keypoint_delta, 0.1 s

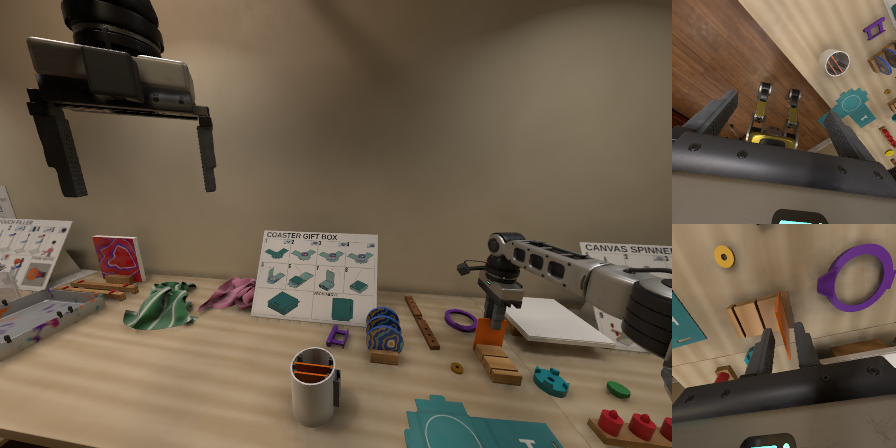R 411 387 512, 0 100 0, 15 0 99, 26. L -211 16 255, 0 100 0, 90 0 43, 110. Base. Camera 490, 0 24 97, 100 0 0

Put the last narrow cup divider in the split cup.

R500507500500501500500501500 L500500500 B500500500
